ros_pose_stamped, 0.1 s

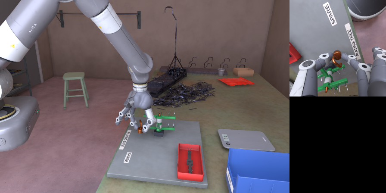R 570 105 94, 0 0 -100, -65 76 -1, 22, tips 0 -25 175, 30 109 169, 0 20 178, -30 108 170. Base. Camera 384 -762 574, 22 91 -36, 97 -23 1
pose: {position: {x: 0.5697, y: 0.1054, z: 0.0935}, orientation: {x: -0.344, y: 0.939, z: -0.003, w: 0.000}}
gripper: {position: 0.0219}
thumb: {thumb_x: 0.0000, thumb_y: -0.0252, thumb_z: 0.1755}
index: {index_x: 0.0303, index_y: 0.1089, index_z: 0.1691}
middle: {middle_x: 0.0000, middle_y: 0.0199, middle_z: 0.1778}
ring: {ring_x: -0.0303, ring_y: 0.1080, ring_z: 0.1697}
base: {forward: 0.0000, left: 0.0000, turn_left: 0.000}

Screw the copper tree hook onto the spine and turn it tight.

pose: {position: {x: 0.5809, y: 0.1114, z: 0.1340}, orientation: {x: -0.375, y: 0.927, z: -0.003, w: 0.001}}
gripper: {position: 0.0072}
thumb: {thumb_x: 0.0000, thumb_y: -0.0130, thumb_z: 0.1710}
index: {index_x: 0.0303, index_y: 0.1012, index_z: 0.1739}
middle: {middle_x: 0.0000, middle_y: 0.0019, middle_z: 0.1708}
ring: {ring_x: -0.0303, ring_y: 0.1018, ring_z: 0.1736}
